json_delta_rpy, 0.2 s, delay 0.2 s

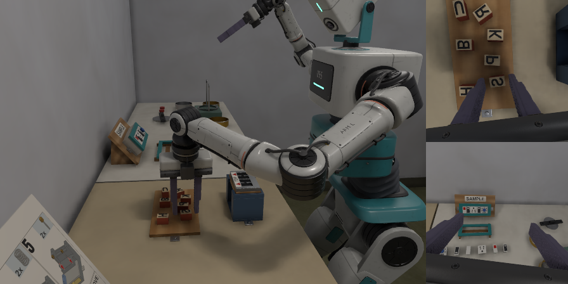R 418 -454 469, 80 -8 -59, -9 -100 1, 128. L 528 175 44, 4 -17 -99, -98 -18 0, 46. Base. Camera 456 997 505, 0 -95 -31, -100 0 0

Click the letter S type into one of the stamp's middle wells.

{"left": {"grip": 0.11}}
